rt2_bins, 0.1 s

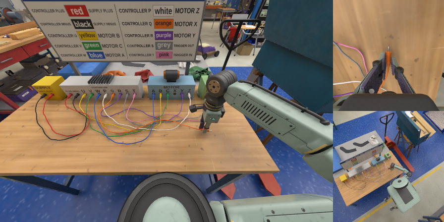R 542 -180 39, -1 -3 -100, -99 13 0, 12. Base. Head 0 46. Camera 236 0 477, 69 0 -72, 0 -100 0

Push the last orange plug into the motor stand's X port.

0 132 133 138 128 128 143 255 128 128 128 128 128
